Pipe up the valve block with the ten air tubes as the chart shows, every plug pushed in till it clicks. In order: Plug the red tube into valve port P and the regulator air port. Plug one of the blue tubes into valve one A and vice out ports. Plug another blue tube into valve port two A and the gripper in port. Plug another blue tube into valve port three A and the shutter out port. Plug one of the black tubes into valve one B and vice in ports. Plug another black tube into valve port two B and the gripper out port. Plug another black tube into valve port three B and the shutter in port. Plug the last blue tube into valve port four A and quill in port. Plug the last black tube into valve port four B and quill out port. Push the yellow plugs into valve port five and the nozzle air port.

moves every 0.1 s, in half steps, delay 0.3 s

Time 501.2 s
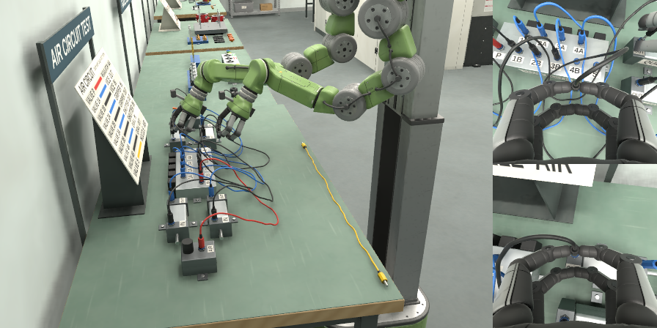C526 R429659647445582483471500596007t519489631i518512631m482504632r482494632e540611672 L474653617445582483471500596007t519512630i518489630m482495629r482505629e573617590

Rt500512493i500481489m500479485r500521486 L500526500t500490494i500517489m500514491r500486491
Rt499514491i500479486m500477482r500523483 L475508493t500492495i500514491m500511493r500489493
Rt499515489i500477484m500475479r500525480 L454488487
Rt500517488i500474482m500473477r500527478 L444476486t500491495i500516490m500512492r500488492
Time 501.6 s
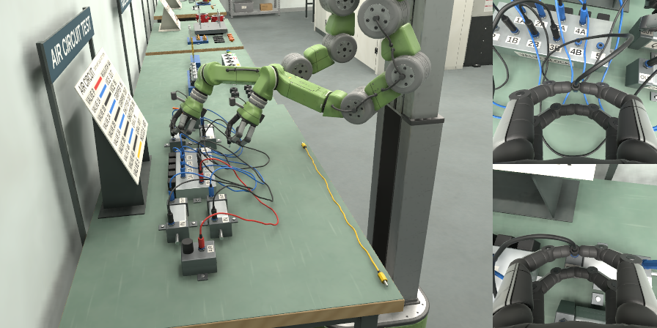C526 R429661647445582483471500596007t519489630i518512630m482504632r482494632e540612672 L480659619445582483471500596007t518512630i518489630m482495629r482505629e579619588

Rt501518486i500472479m500471473r500529475 L442476485
Rm500471474 L442480483t500489493i500518488m500515490r500485489
Rt499518487 L442486483t500491495i500515490m500512492r500488492
L442490483502500500500t500489493i500518488m500515490r500485489
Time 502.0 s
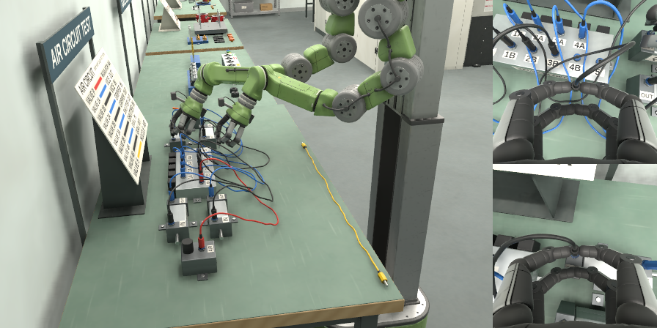C526 R429661647445582483471500596007t519489630i518512630m482503632r482494631e540612672 L470657616445582483471500596008t518513630i518489631m482495629r482505629e573618590

L444492484t500487492i500521486m500517488r500483487
L456496486t500485490i500523483m500519485r500480485
L469496492t500484489i500525481m500522483r500478483
L485496495t501482487i500527478m500524480r500476480
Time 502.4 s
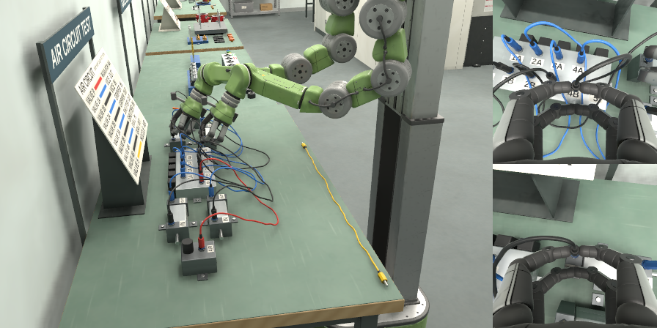C526 R429661647445582483471500596007t518489630i518512630m482503632r482494631e540612672 L457655613446582484471500596008t518513630i518489631m482495629r482505629e563615593

Lt501485490i500523483m500520485r500480485
Lt500489494i499518488m500515490r500485490
Lt499492496i499514492m500511494r500489493
hold
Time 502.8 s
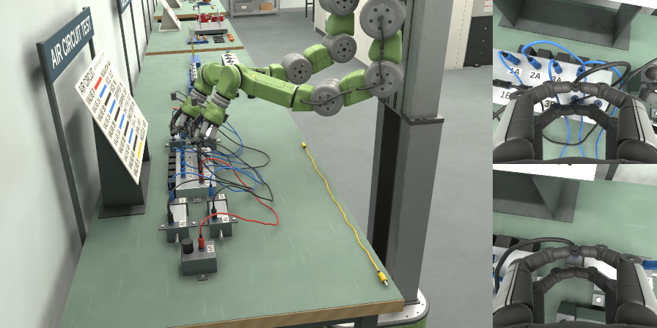C526 R429661647445582483470500596007t518489630i518512630m482503632r482494631e540612672 L451655611446582484471500596008t519512630i518489630m482495629r482505629e557614594

Lt500492495
hold
hold
L510502502
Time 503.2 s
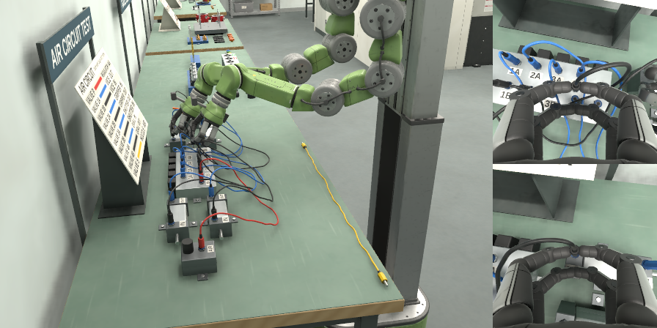C526 R429661647445582483470500596007t518489630i518512630m482503632r482494631e540612672 L451654611445582484471500596008t518513630i518489631m482495629r482505629e557614594

L519506506
L521512506
L520518504
L512520502
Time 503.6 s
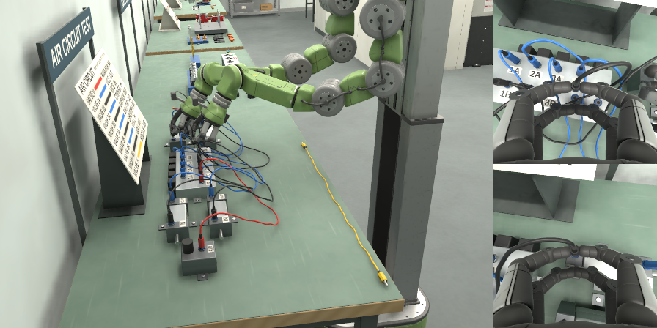C526 R429661647445582483470500596007t518489630i518512630m482503632r482494631e540612672 L452655611445582484471499596008t518513630i518489631m482495629r482505629e557614594

L506522501
L502520500
L502520498
Ri499472479 L502514498
